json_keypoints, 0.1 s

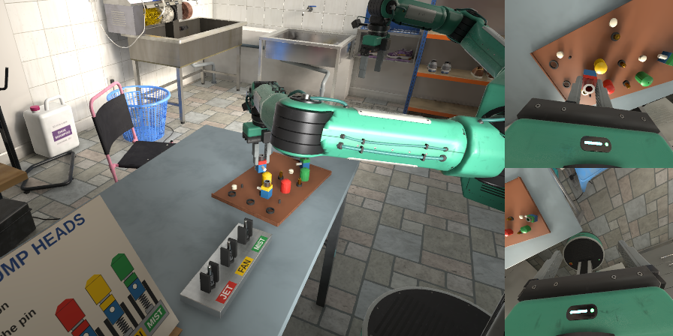R 549 -171 317, 0 0 -100, 0 -100 0, 110. L 641 290 110, 0 0 -100, -45 -89 0, 25. Camera 30 1045 642, 56 -66 -50, -75 -66 3
{"right": {"points": [548.9, -171.4, 437.5, 548.7, -106.4, 317.4, 548.6, -236.4, 317.5]}, "left": {"points": [640.5, 290.1, 229.8, 630.7, 269.6, 109.8, 651.1, 310.1, 109.8]}}

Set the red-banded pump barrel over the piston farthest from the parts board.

{"right": {"points": [548.7, -171.3, 437.2, 548.6, -106.3, 317.2, 548.5, -236.3, 317.3]}, "left": {"points": [619.3, 335.3, 235.8, 611.5, 317.0, 115.7, 626.6, 354.9, 115.9]}}
